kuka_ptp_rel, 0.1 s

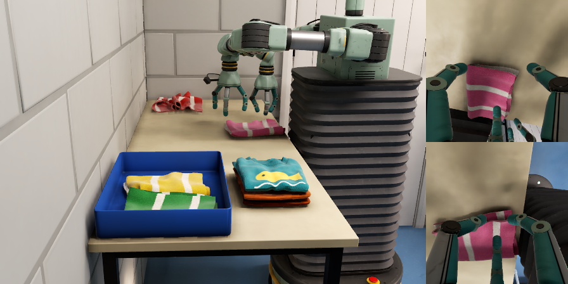R joints 80 39 -94 143 -139 111 101, 303 -150 70, 0 -1 -100, -84 54 -1, 44, tips 0 -30 147, 26 15 147, -26 15 146. L joints 95 2 -102 89 -114 94 13, 463 -68 98, 1 1 -100, 71 -71 0, 116, tips 0 66 147, 57 -33 146, -57 -33 147. Torso joints 325. Base. Camera 660 1574 506, -8 -95 -31, -100 8 1

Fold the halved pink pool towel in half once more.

R: PTP_REL {A1 0.14, A2 -0.65, A3 0.77, A4 -0.14, A5 0.50, A6 0.31, A7 0.68}
R: GRIP(43.5)
L: GRIP(116.5)
